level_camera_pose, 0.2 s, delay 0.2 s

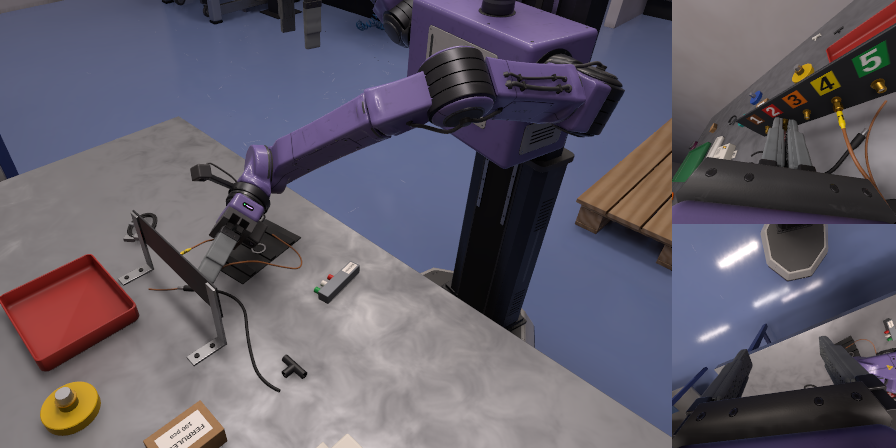R -71 342 1002, 0 100 0, 49 0 -87, 94. L -196 543 555, -36 31 -88, -44 77 46, 8. Base. Camera 623, 0 63 78, 100 1 0
R482585501500600500549500413094 L451636389464531412456577546008 B500500500

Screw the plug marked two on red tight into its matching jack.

R482585500 L451636389471500404500600500000
